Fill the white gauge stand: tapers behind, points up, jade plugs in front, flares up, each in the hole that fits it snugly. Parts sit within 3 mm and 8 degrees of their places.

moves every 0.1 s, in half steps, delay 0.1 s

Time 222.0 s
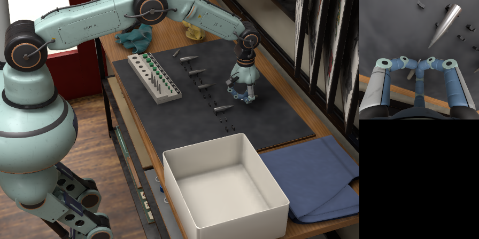C538 R548772624500600500484500599001t500488633i506503632m496504632e472669605

R500500500500600500500
R500500500500600500500
R500500500500602500500
R501500498500602500500
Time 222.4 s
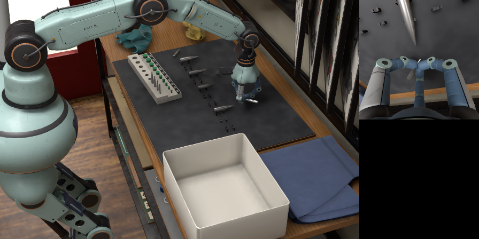C538 R548772624500600500557500582001t500487633i506503632m496504632e472670605

R500500500500602500500
R500500500500602500500
R500500500500602500500
R500500500501600498500
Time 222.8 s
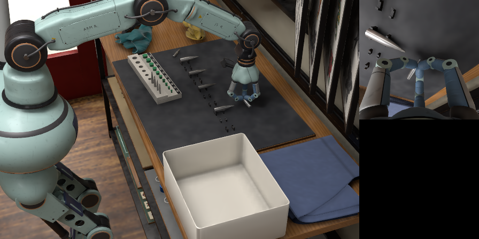C538 R548772624500600500598500519001t500487633i506503632m496504632e473670605

R500500500501600498500
R500500500502602501500
R500500500502600501500
R501500498500600500500
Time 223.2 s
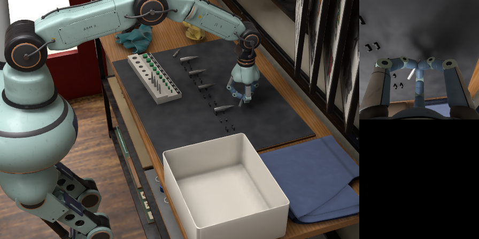C538 R548772624500600500579500438001t500487633i506503632m496504632e472670605

R500498500500602500500
R500500500500594500500
R500500500500556500500
R500500500500520500500
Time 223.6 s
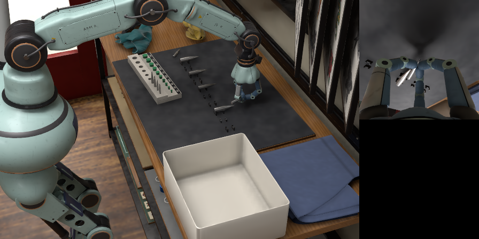C538 R548772624500600500535500406001t500487633i506503632m496504632e472670605

Rt500514490i483491484m518488481
Rt500511493i486493488m514490486
R494496500
R463482500508502500500m514490487
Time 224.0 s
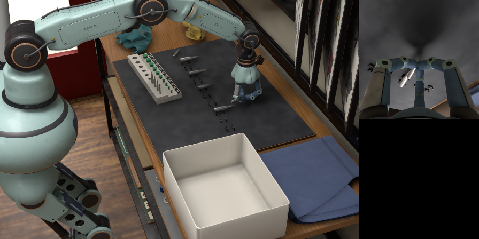C538 R547771624500600500535500406001t500487633i506503632m496504632e472669605

R431466502517504498500
R410456504522504494500t500512492i485492487m515490486
R402458509522504487500t500513491i484491485m517489484
R399460514515506481500t500515489i482490482m518488481
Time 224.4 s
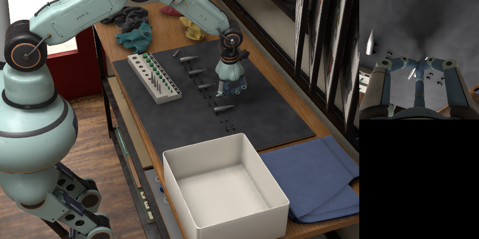C538 R527762626509598516532513406001t500488633i506503632m496504632e463643602

R398464518508508477500i481490481m519487480
R399468520503510474500t500514490i483491484m517488483
R398470524498512470500t500511493i486493488m514490487
R402474525496514470500
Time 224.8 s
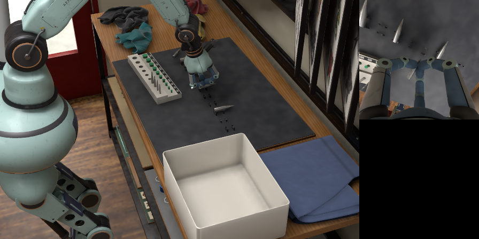C538 R508755630528595516527509404001t500488633i506503632m496504632e446623605

R408478527496512468500t500512492i484492486m515489485
R414482528497512466500t500514490i483491483m517488482
R419486530499512466500t500513491i484491485m516489484
R425490533501512465500t500511492i485492487m515490486
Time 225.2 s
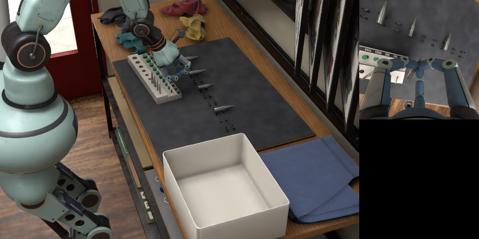C538 R487750637555582511518501402001t500488633i506503632m496504632e434615612

R432494537501510465500t500512491i484491485m516489484
R440498538501510465500t500514489i482490482m518488481
R444500537502510463500t500515489i481490481m519487480
R449502534504508464500
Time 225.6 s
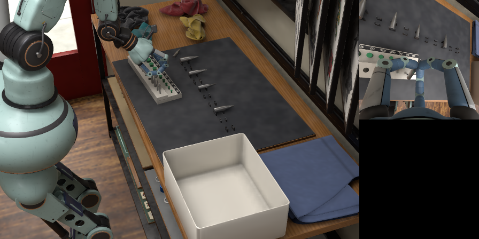C538 R476749644574567507511499401000t500488632i506503632m496504632e429621629

R454504531504508464500
R461508531504506462500
R469512531506506462500t500514490
R475514531506504462500
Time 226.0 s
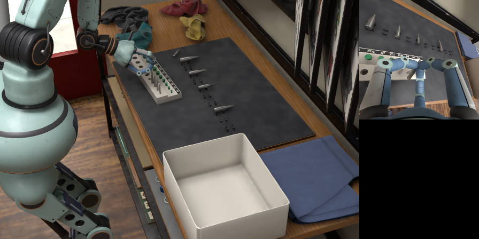C538 R467750651591541505506501400000t500489632i506503632m496504632e422636650

R479516530506504464500
R486518527506504464500
R491520526506506462500t500512491i483491483m517488482
R497522526506506464500t500514490i481490481m519487480
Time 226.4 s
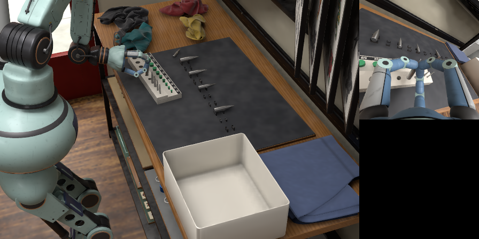C538 R464752656598518504503504400000t500489632i506503632m496504632e416656665

R501522525504506470500
R502518515503504482500t500511493i485492486m515489485
R501512504t500509494i486493488m514490487
hold
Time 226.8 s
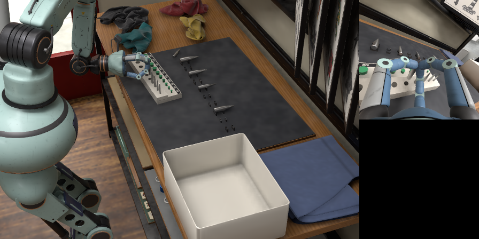C538 R464756660600503501501506400000t500489632i506503632m496504632e415668669

hold
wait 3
R500502500
R498508499499500502500
R498510499
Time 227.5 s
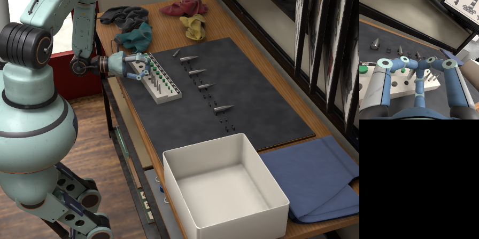C538 R464756660600504501501506400000t500488632i506503632m496504632e415668669

R498510499501500502500
R498512499501500504500
R496512499
R498510499499500502500
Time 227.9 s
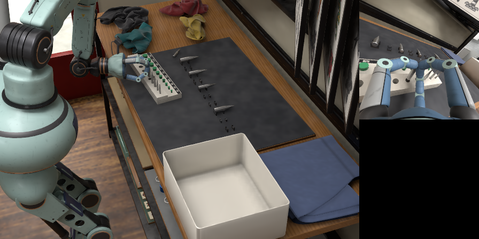C538 R464759659600506501501506400000t500488632i506503632m496504632e414670670

R502506501
R504504499t500510493
R504506499
R502506499
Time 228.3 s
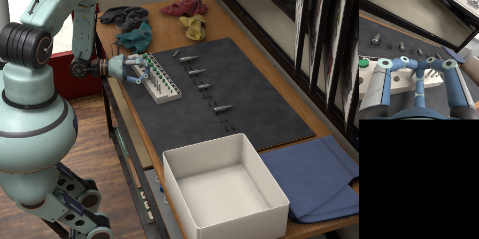C538 R464760659600507501501506400000t500488632i506503632m496504632e415671670

R500508500
R498508499
R498508499
R500508500
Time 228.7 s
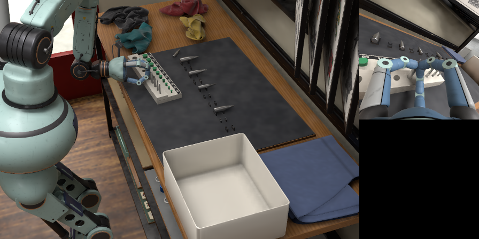C538 R464762659600506501501506400000t500488633i506503632m496504632e415673670

R500508500
R500506500
hold
hold
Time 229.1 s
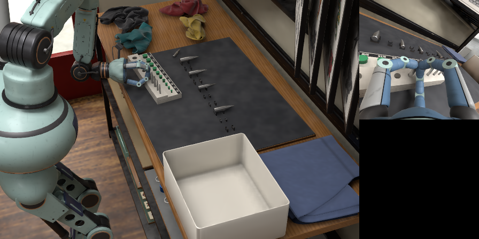C538 R464763659600506501501506400000t500488633i506503632m496504632e415674670

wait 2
Rt500506496i492496493m508494493
Rt500501500i499499500m501499500
Rt500498500i502501500m498501500
Rt500496500i503502500m497502500
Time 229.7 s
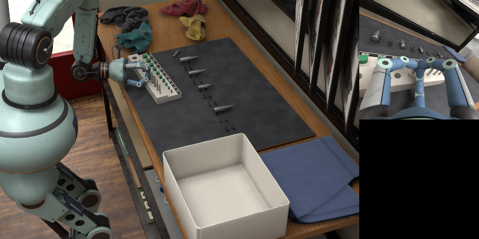C538 R464763659600507501501506400003t500487633i508504633m495505634e415674670

Rt500490500i508505499m490506499
Rt500491500i509506500m488506500
Rt500496499m486506500
Rt500501499m486504501
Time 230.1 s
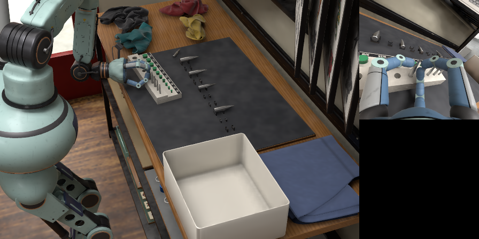C538 R464763659600507501501506400019t500478633i515508632m491509630e415674670

Rm486503503
Rt500501500m486503504
R502504501m485503506
Rm484503506
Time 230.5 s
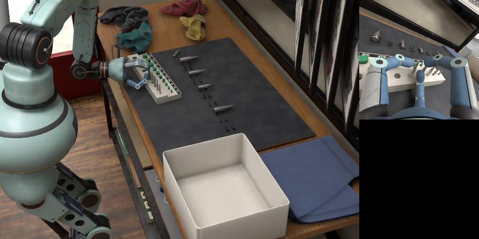C538 R464763659600507501501505400022t500480632i517510633m488510628e415673670

R502502501m483502507
R502498501m483502507
R502494499m483502506
R502492499m485501505
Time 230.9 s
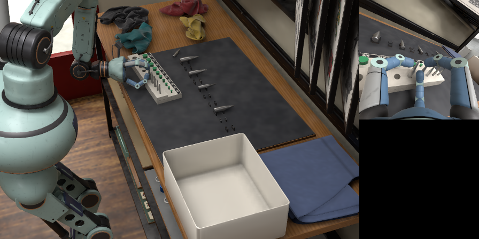C538 R464761659600507501501505400025t500480632i517510633m481511633e415671670

R498488501t500499500i501501500m486501504
R487484503501500502500m489501503
R481482503500498508500m494501501
R479480509500494516500m506500498
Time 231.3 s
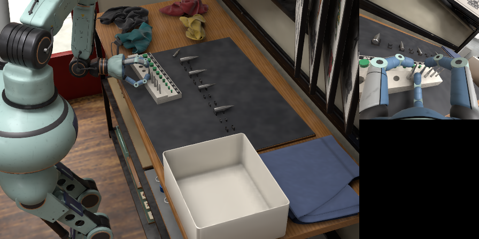C538 R462758660600509501501506400034t500479632i518511633m469511636e412666669

R484482512501492525500m511499497
R491484518499490533500m511499497
R496486522499488535500m507499498
R499488525500488537500
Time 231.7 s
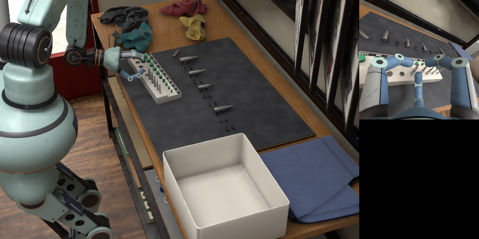C538 R459755663595529508507506400028t500479632i518511633m479511634e411649663

R501492525500490537500
R503492526499490535500
R505494528501488535500
R508496531501486535500
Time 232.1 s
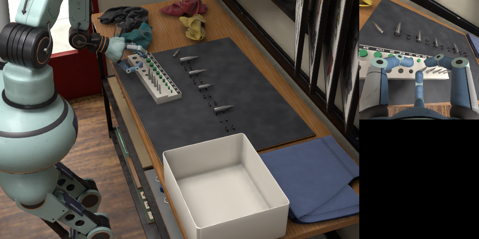C538 R459754670581556516514509401027t500479632i518511633m481511633e415633652

R509498534502484538500
R511500534502484538500
R515500537503486536500
R517502538503486536500
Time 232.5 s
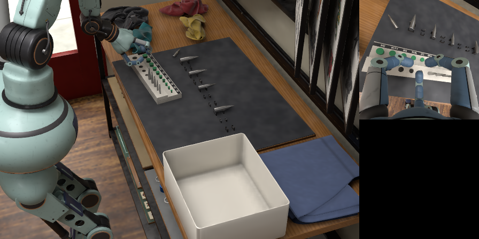C538 R461755677564573524521513403027t500479632i518511633m482511633e420624640

R518504540503484536500
R519506543503484536500
R522508541503484534500
R525510544505486536500
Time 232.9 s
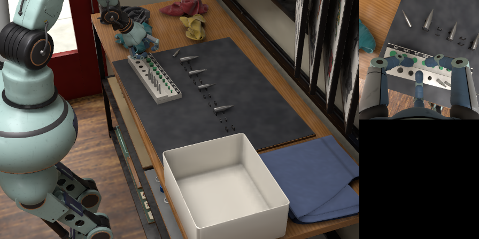C538 R465757687537587532528522407027t500479632i518511633m482511633e426623634

R527514545505486536500
R529516547503484536500
R531516552501484535500
R537518556497486532500
